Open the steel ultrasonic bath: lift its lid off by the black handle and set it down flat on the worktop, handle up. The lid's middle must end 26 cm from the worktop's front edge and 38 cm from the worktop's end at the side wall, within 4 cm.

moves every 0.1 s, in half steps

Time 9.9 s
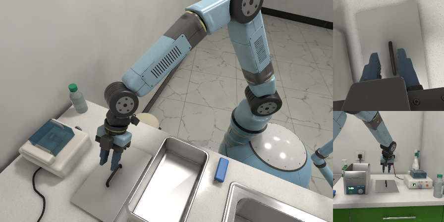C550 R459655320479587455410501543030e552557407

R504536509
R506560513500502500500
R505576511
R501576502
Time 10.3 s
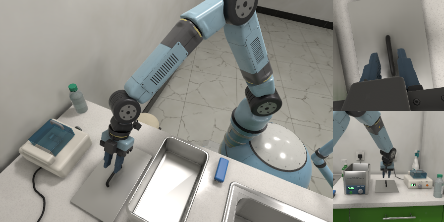C550 R460667323479587455410501544030e548560408

R497564493501500502500
R497544488
R498526490
hold
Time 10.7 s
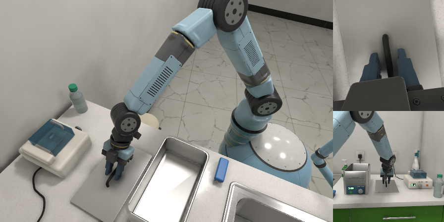C550 R459678321479587456410500544030e542564406

R501500497
R502496499502500499470
hold
R502496499500500500500
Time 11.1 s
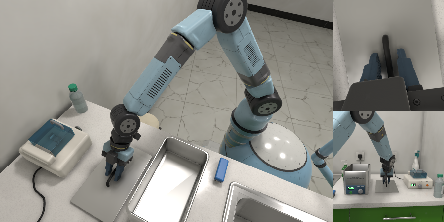C550 R459678321479587456410500543026e542564405

hold
hold
hold
hold
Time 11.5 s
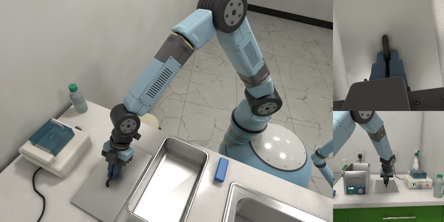C550 R459678321479587456410500544009e542564405

R502486499
R502474499
R500464500
R500462500
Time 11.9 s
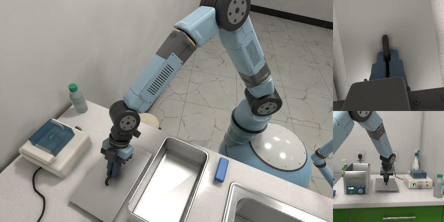C550 R459673321479587456410500544009e544563405

R500472500
hold
R500494500
hold
hold
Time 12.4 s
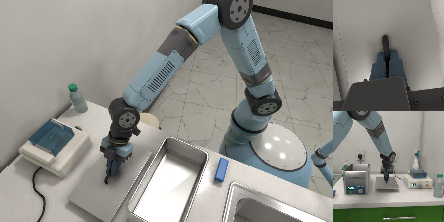C550 R458671321479587456410500544009e545561406

R502508499
R502520499
R502524499
R502522499
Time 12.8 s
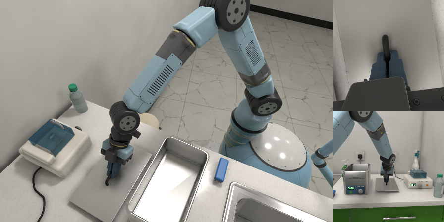C550 R459675321479587456410500544009e543563405

R502520499500498500500
R501516497
R502506499
hold
hold
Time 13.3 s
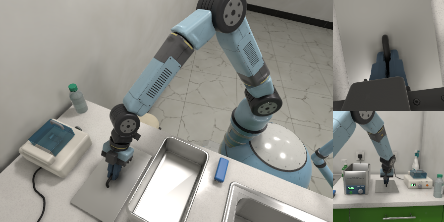C550 R458678320479587456410500543009e541564405

R502504499500500500515
hold
R502502499
hold
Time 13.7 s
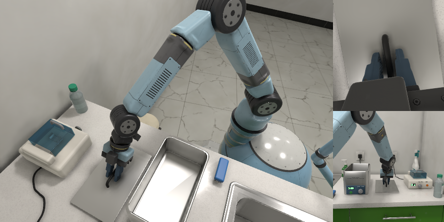C550 R459679320479587456410500543024e541565405

R503490503500500500540
R506480508500500500540
R509462516500500500540
R510442524500500500540
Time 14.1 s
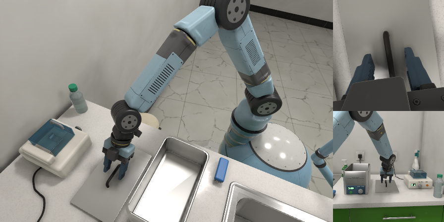C550 R460674323479587456410500543055e544562407

R512422528500500500540
R513410525500500500534
R511408521
R509412516
